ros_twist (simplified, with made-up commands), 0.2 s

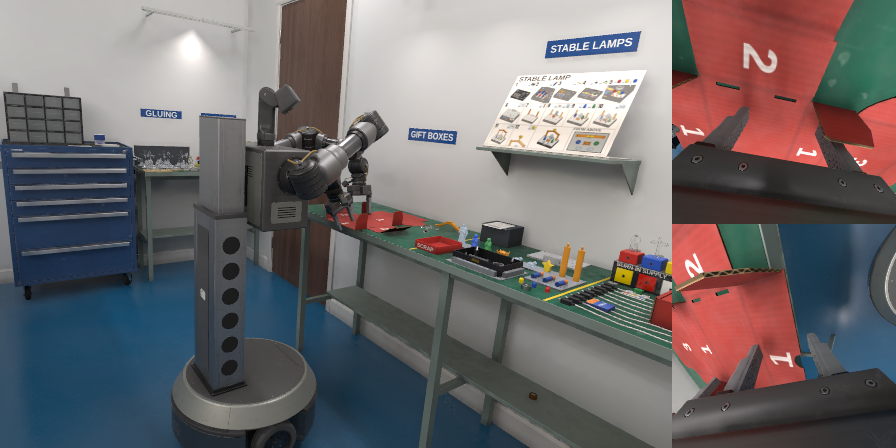R 428 -15 10, 46 0 -89, -89 0 -46, 62. L 587 85 29, -1 -21 -98, 100 -1 -1, 90. Base. Camera -667 -1408 418, 58 78 -23, 81 -58 7

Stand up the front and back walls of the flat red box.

right_twist: {linear: {x: 0.049, y: -0.010, z: -0.022}, angular: {x: -0.01, y: -0.04, z: -0.04}}
right_gripper: {position: 0.062}
left_twist: {linear: {x: -0.004, y: 0.002, z: -0.046}, angular: {x: -0.01, y: -0.04, z: 0.00}}
left_gripper: {position: 0.090}
cmd_vel: {linear: {x: 0.000, y: 0.000}, angular: {z: 0.00}}
